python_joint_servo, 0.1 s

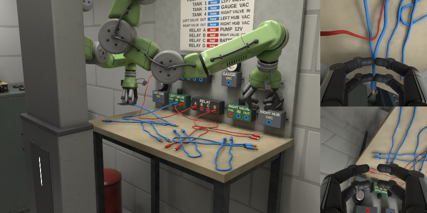R joints 49 -26 74 66 151 140 -39, 408 -417 178, 33 24 -91, -58 82 0, 13, tips 18 -15 130, 18 14 130, -18 15 130, -18 -14 130. L joints 21 -20 79 31 44 -122 54, 436 326 62, -12 -8 -99, -83 -54 14, 0, tips 18 8 131, 18 -7 132, -18 -8 131, -18 10 130. Torso joints 822. Base. Camera -514 -889 395, 68 70 -21, 72 -69 0
right.servo_j([0.856, -0.456, 1.287, 1.150, 2.641, 2.450, -0.684])
right.gripper.move(0.013)
right.move_thumb(0.018, -0.015, 0.130)
right.move_index(0.018, 0.014, 0.130)
right.move_middle(-0.018, 0.015, 0.130)
right.move_ring(-0.018, -0.014, 0.130)
left.servo_j([0.369, -0.347, 1.382, 0.545, 0.765, -2.133, 0.942])
left.gripper.move(0.000)
left.move_thumb(0.018, 0.008, 0.131)
left.move_index(0.018, -0.007, 0.132)
left.move_middle(-0.018, -0.008, 0.131)
left.move_ring(-0.018, 0.010, 0.130)
torso.move(0.822)
base.move(0.000, 0.000, 0.000)

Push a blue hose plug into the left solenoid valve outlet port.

right.servo_j([0.857, -0.458, 1.287, 1.151, 2.641, 2.450, -0.686])
right.gripper.move(0.014)
right.move_index(0.018, 0.015, 0.130)
right.move_middle(-0.018, 0.014, 0.131)
right.move_ring(-0.018, -0.015, 0.130)
left.servo_j([0.364, -0.345, 1.393, 0.545, 0.772, -2.154, 0.919])
left.move_thumb(0.018, -0.001, 0.126)
left.move_index(0.018, 0.006, 0.123)
left.move_middle(-0.018, 0.004, 0.123)
left.move_ring(-0.018, -0.002, 0.124)
